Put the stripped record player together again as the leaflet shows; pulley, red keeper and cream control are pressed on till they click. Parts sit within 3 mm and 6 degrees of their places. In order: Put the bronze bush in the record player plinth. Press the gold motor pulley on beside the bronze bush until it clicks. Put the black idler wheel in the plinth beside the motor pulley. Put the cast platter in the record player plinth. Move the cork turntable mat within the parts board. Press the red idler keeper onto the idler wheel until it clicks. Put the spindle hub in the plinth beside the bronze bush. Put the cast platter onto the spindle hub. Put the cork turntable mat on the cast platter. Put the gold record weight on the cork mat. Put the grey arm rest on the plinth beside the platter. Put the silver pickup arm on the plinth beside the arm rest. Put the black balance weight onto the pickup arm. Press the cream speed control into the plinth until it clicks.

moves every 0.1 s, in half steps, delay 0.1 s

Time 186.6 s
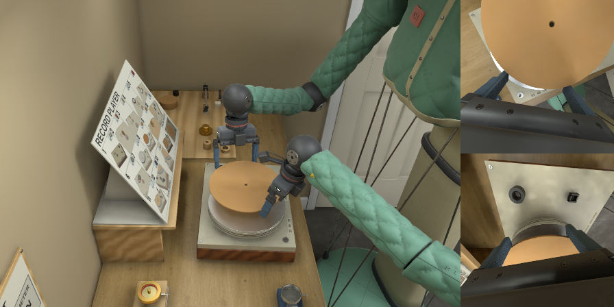C539 R513710489504597476596503527110e588702592 L540710450478596515559501580110e635670350

R516516474 L502512495502502499500
R511510487 L499508507
hold
R512500492496496497500
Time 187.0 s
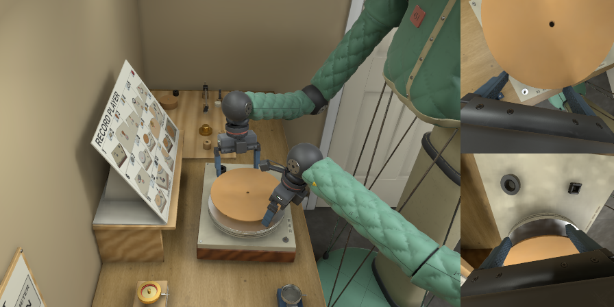C539 R514712485506597477596501527110e589703588 L541713447480597515559500581110e638668348

hold
hold
hold
L497496511
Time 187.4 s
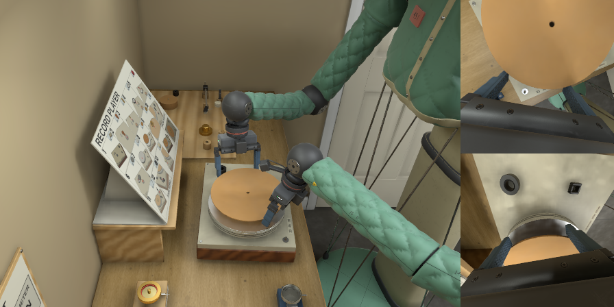C539 R514713485506597476596501527110e589703587 L541713447480597515559500581110e638667347

hold
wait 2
R510502493 L497498513
R508504494 L496502513
R508506494 L496504513
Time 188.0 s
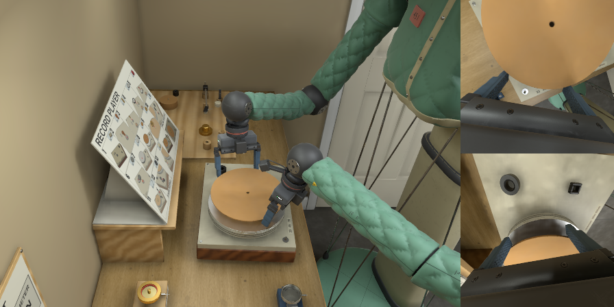C539 R514713485506597476596501527110e589703588 L541713447480597514559500581110e638668348

R510508493 L497506511
R512508492 L497506511
R512508492 L497506511
R510508493 L497506511
